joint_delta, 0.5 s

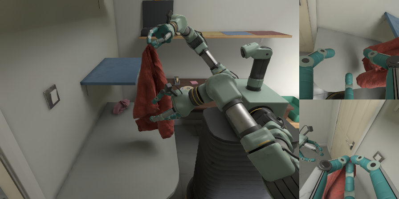R joints 139 28 -95 83 -66 43 -84, 526 46 1400, 52 82 -27, 81 -57 -17, 2, tips 0 -7 147, 8 7 148, -7 6 148. L joints 119 66 -74 120 -117 89 -19, 497 263 1193, 76 -31 -57, 27 -65 71, 67, tips 0 42 147, 36 -21 147, -36 -21 147. Torso joints 266. Base. Camera 497 806 1543, 5 -88 -48, -100 -5 -2

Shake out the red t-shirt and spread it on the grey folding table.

R499500500499500500499532t500527482i468479472m531481472 L521592528531560513397501t500500500i500500500m500500500 B500500500
